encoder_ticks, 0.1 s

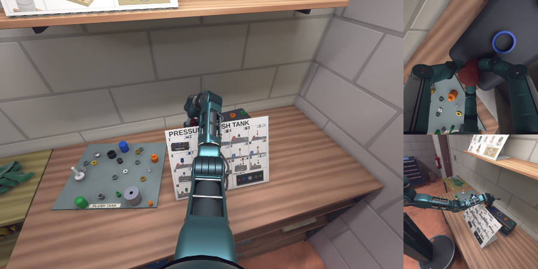R joints 3 58 52 36 -60 140, 767 43 167, 29 18 -94, -79 -51 -34, 26, tips 0 -21 152, 19 11 152, -19 11 152. Torso joints 658. Base. Camera 113 0 726, 71 0 -70, 0 -100 0
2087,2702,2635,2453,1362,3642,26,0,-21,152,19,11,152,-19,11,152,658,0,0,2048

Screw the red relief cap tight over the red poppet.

2067,2665,2717,2348,1387,3776,12,0,0,140,-7,-5,135,9,-5,134,658,0,0,2048
